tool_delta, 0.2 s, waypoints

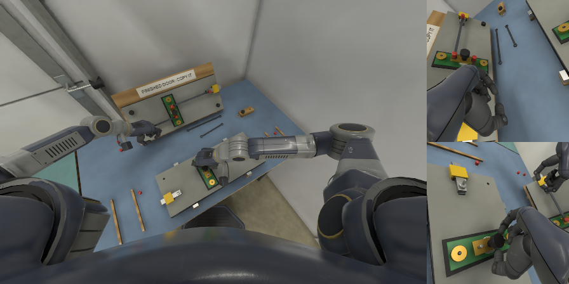R -34 615 217, 0 100 0, -98 0 21, 16, tips 9 26 107, 18 68 109, 7 45 63, -10 43 56, -22 42 51. L -280 583 342, 0 100 0, -71 0 -71, 8, tips 17 -31 106, 18 -64 108, 6 -43 74, -10 -40 66, -22 -39 59. Base. Head 0 60. Camera 692, 0 87 50, 100 0 0

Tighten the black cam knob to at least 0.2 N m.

R500500488500500500505t505497499i499505499m500500506r500497504l500498504 L500500500500500500499t500500499i500500500m500500500r500500499l500500500 E500499
